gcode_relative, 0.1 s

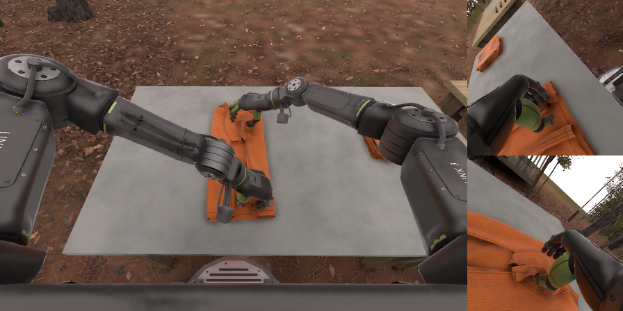R 605 -28 53, 8 30 -95, 28 91 31, 45, tips 15 17 124, 21 77 125, 4 77 125, -13 77 122, -28 79 109. L 304 -49 39, 0 10 -99, -4 99 10, 30, tips 15 -25 124, 21 -69 125, 4 -69 125, -12 -70 122, -28 -71 110. Base. Head 0 55. Camera 96 -1 572, 57 0 -82, 0 -100 0

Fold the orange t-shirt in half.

T1 G91 G1 X0.1 Y5.7 Z-0.2 A0.4 B-0.2 C-0.2 S45.7
T2 G91 G1 X0.2 Y3.4 Z0.1 A0.5 B0.0 C0.0 S29.6
